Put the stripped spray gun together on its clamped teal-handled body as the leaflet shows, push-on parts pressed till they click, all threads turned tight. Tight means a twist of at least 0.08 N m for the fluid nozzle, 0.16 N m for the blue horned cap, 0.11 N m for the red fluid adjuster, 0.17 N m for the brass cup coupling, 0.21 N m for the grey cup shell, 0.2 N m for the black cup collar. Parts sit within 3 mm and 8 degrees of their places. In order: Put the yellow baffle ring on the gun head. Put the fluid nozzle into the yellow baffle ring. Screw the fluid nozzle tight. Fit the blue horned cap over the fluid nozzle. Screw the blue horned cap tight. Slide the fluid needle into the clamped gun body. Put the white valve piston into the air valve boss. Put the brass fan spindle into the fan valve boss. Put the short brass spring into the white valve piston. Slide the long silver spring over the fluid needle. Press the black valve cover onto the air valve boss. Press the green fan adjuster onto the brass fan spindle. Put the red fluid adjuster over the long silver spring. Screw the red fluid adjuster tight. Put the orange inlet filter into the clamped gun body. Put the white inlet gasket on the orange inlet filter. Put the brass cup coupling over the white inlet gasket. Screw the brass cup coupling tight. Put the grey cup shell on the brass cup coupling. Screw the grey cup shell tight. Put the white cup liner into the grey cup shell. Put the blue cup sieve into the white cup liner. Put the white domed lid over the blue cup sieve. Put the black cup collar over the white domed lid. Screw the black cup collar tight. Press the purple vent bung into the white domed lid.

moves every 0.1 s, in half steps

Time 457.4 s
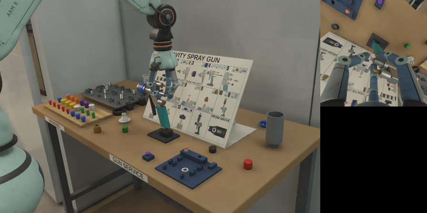C520 R498579492499600500430500572026t500479647i518511647m482511646e435468458

hold
hold
R511500488
R521500476
R525502474
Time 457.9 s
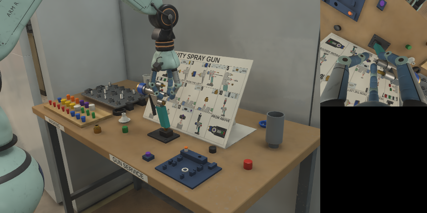C520 R501579489499600500430500572026t500479647i518511647m482511646e436469457

R524502476
R513500485
hold
hold
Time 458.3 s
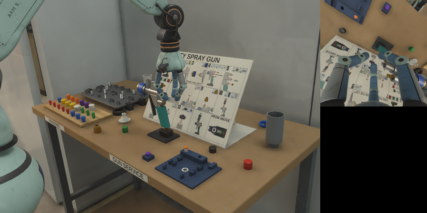C520 R504579486499600500430500572026t500479647i518511647m482511646e438469456

R500500500
Rt500499500
Rt500491503i507504503m492504503
Rt500471506i524514506m475514506
Rt500455503i541524503m459524503
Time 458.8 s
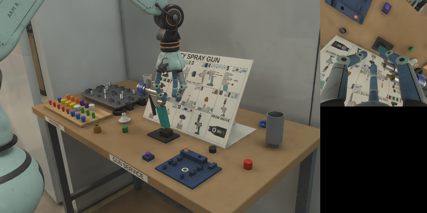C520 R504579486499600500430500572046t500468650i526515650m473515650e438469456

Rt500450497i544525497m456525497
Rt500467494i531518494m469518494
Rt500483495
hold
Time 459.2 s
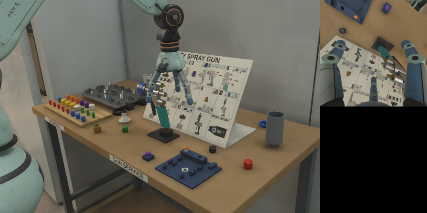C520 R504579486499600500430500572142t500420647i569540648m431540647e438469456

Rm498501499
hold
R499500499500502500500t500506501i496497500m505497500
R491496495500510500500t500514500i490494500m510494500
